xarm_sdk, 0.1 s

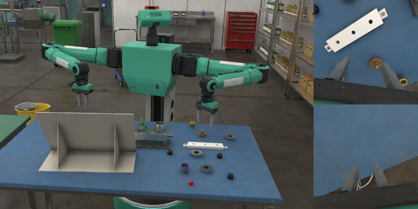R 422 -271 971, 0 1 -100, 0 -100 -1, 33. L 347 424 947, 0 0 -100, -41 -91 0, 72. Base. Camera 1953 748 1634, -88 -33 -34, -36 93 2
right.set_servo_cartesian([421.9, -271.2, 971.4, -179.6, -0.1, 0.0])
right.set_gripper_position(254)
left.set_servo_cartesian([347.0, 423.7, 946.6, 179.9, -0.3, -24.2])
left.set_gripper_position(559)
base.move(0.0, 0.0, 0.0)

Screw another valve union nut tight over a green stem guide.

right.set_servo_cartesian([422.0, -271.4, 971.2, -179.7, -0.1, 0.0])
left.set_servo_cartesian([324.1, 466.6, 931.7, 179.9, -0.3, -1.0])
